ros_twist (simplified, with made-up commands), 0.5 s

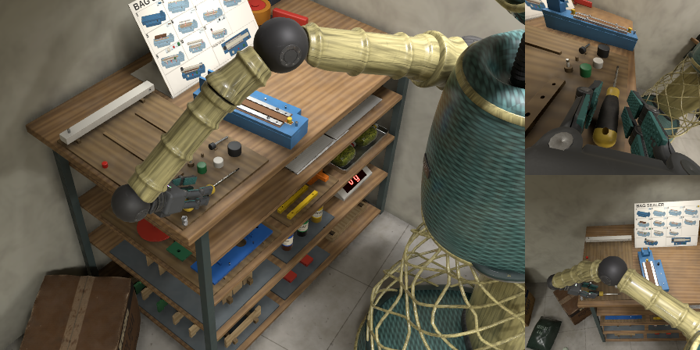R 746 -63 49, -57 -65 -50, -75 66 0, 45. Base. Camera 601 1130 1276, -1 -71 -70, -100 1 0

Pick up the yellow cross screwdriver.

twist: {linear: {x: 0.001, y: 0.001, z: -0.013}, angular: {x: 0.00, y: 0.00, z: 0.00}}
gripper: {position: 0.005}
cmd_vel: {linear: {x: 0.000, y: 0.000}, angular: {z: 0.000}}
